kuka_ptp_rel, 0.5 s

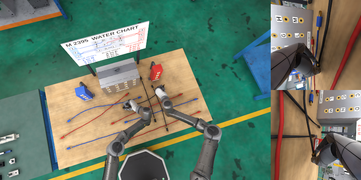R joints 51 59 -79 89 0 -44 36, 771 -379 41, 48 -60 -64, 78 63 0, 2, tips 17 39 134, 17 64 136, 7 49 67, -11 47 60. L joints 76 -3 -100 51 37 -94 65, 709 -28 15, 2 76 -64, -100 3 0, 2, tips 16 -37 134, 17 -64 136, 7 -47 80, -11 -43 71. Torso joints 732. Base. Camera 509 -47 1350, 23 -8 -97, -30 -95 1

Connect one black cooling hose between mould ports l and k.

R: GRIP(0.0)
L: PTP_REL {A1 1.79, A2 0.78, A3 2.15, A4 2.47, A5 0.21, A6 -2.44, A7 -0.85}
L: GRIP(0.0)
L: SET_thumb({thumb_x 0.4, thumb_y -4.2, thumb_z -2.2})
L: SET_index({index_x 0.9, index_y 4.3, index_z -2.3})
L: SET_middle({middle_x 0.1, middle_y -0.2, middle_z -5.3})
L: SET_ring({ring_x 0.0, ring_y 0.0, ring_z -4.2})
